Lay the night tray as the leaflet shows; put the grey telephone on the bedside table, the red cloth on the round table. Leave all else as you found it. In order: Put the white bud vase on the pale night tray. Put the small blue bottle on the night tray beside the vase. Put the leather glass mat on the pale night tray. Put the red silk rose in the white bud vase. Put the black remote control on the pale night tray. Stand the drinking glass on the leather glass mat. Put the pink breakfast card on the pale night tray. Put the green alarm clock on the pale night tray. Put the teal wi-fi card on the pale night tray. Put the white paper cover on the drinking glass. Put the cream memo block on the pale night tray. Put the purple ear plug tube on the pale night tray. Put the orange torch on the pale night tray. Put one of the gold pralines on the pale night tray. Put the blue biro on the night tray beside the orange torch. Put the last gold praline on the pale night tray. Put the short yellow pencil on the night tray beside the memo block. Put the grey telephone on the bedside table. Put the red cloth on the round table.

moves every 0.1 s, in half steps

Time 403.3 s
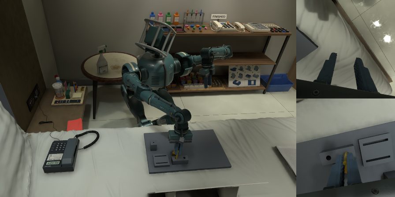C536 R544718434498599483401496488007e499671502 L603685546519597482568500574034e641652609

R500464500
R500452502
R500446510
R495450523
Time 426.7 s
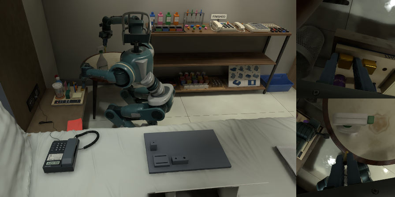C536 R414684695483598512560500580007e474645741 L358779676477597497513500401030e394701610

L504482499500498500500
L505472495500494498500
L507462487501486496500
L509454475501474494500
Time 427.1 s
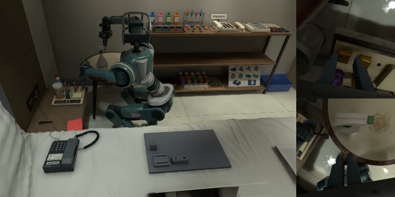C536 R414684695483598512560500580007e474645741 L360773674478598496518500402030e392698607

L511448468504462491500
L511448459505454489500
L511448457505450487500e479468456
L512450456507448487500e480466453
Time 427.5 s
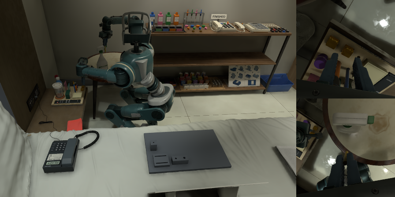C536 R414684695483598512560500580007e474645741 L362764668486599495544501410030e387691598

Re500500500 L510450455507446487500
L509450457509446488500
R497506497 L511450457508446490500
R490512492 L509444459510446492500e489472436
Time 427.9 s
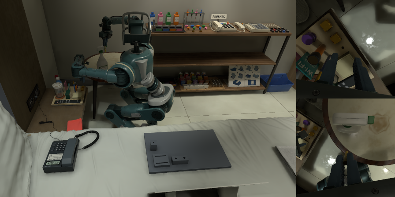C536 R414684695483598512560500580007e474645741 L365751657497600498579501438030e383686586

R479530485 L509450459512448492500e492474435
R466548476 L507450459512448492500e495478429
R456560468 L507448459512448492500e499480430
R449570462 L507448459513446495500e502476433
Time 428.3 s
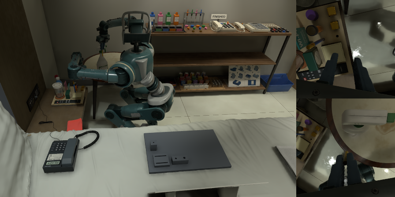C536 R408692691483598513560500580007e466645738 L366741649501600506595501468030e382681571

R447576462 L507450461513446497500
R445572459 L505448460513448499500
R445574459 L505450460512448501500
R445574459500502502500e439522462 L505450458514446501500
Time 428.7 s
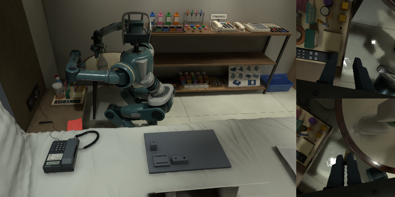C536 R396710681484598513560500580007e453650732 L368729640496598517599501512030e384677556

R447574462e441524460 L503448458514446503500
R447574462e444530459 L501448457512448503500
R447574462e444534457 L501448459511448505500
R445574461e445538453 L501448457511448506500
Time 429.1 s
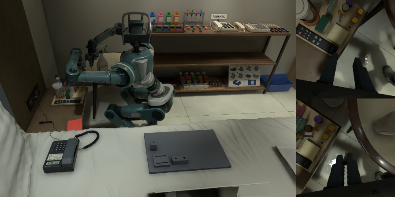C536 R386724674484598513561500579007e440657723 L368719632487596523589501545030e389673544

R445574461 L502448455510446508500
R447574460 L502450455510446508500
R447572462 L502448455510448510500
R445574461 L500446455508448512500
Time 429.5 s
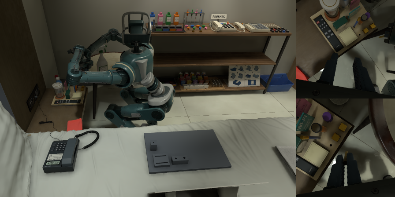C536 R373742664484598513561500579007e429667712 L369706621469592523561501579030e394668535

R449572462500502500500e464550439 L500448453506446511500e523468478
R452564465 L501448451506446511500
R461550473 L501446449503446513500
R473536482 L501446451503448513500
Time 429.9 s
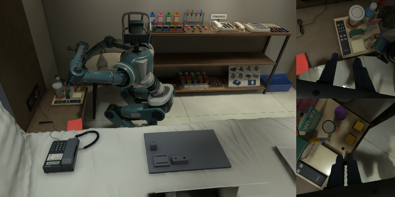C536 R363756657484598513562500579007e423678699 L369695610454588511526501597030e399662531

R484520490 L502450453501450513500
R493508494 L504454456501454513500
L504462464502462511500
L501474476500474508500e512476501
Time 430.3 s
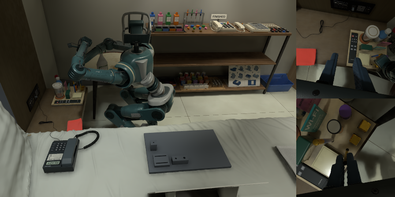C536 R361758655484598513562500578007e422680697 L370686602446584497495500600030e401657531

L501486486499484504500e510478500
L501494494
hold
L498500500500500500500
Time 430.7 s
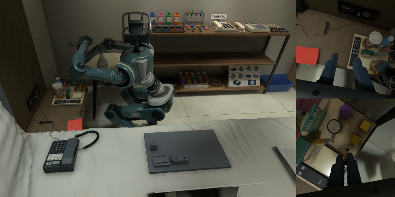C536 R361758655484598513562500579007e422680697 L370683599444582492485500599030e402655531

hold
R500504502 L500500500
R500512502
R500518502
R500518500
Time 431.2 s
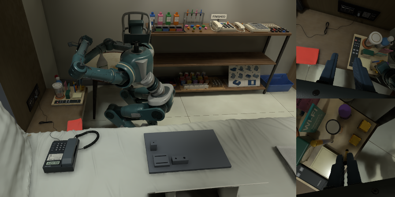C536 R361761656484598513562500579007e422681697 L370683599444582492485500599030e402655531

R500512498
R500506498
hold
hold
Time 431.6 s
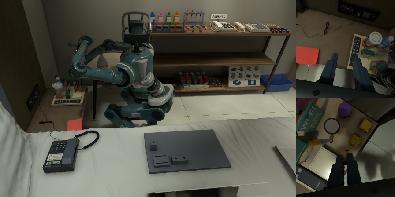C536 R361762655484598513562500579007e422683696 L370683599444582492485500599030e402655531

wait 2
R500500500
R500504500
R500508500
R500512500
R500514500
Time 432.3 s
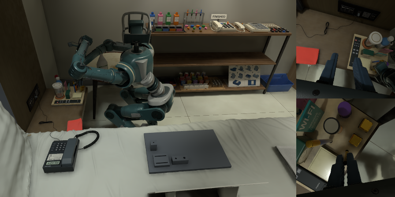C536 R361764655484598513562500579007e422683696 L370683599444582492485500599030e402655531

R502514500
R502514500
R500512500
R500510500
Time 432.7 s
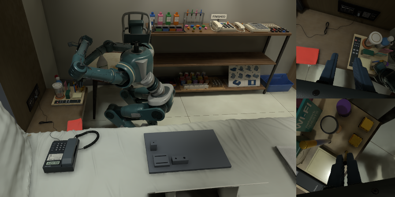C536 R361766656484598513562500578007e422685696 L370683599444582492485500599030e402655531

R500506500
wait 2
R500500500
R500498500
R498498498
R497498497
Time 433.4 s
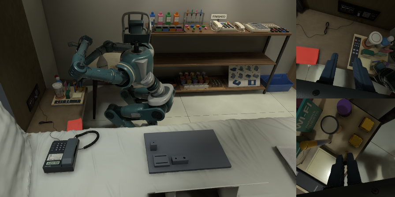C536 R361767655484598513562500579007e422685696 L370683599444582492485500599030e402655531

R497500497
hold
R498502498
hold
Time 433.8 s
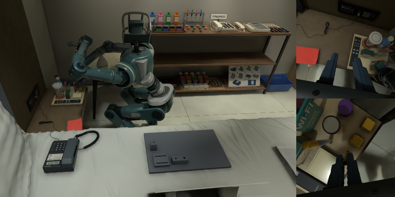C536 R361767655484598513562500578007e421686695 L370683599444582492485500599030e402655531

R500504500500500498500
hold
hold
R500500498
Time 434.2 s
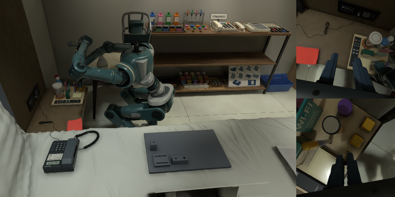C536 R361767655485598514562499578007e421686694 L370683599444582492485500599030e402655531

hold
hold
R500500500500500500504
hold
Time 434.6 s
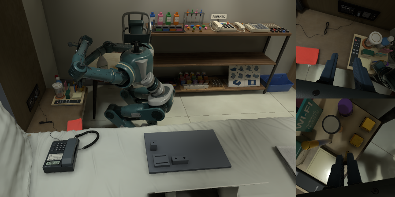C536 R361767655485598514562499578011e421686694 L370683599444582492485500599030e402655531

hold
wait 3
R500498500500500500505
R500496498
R500490498
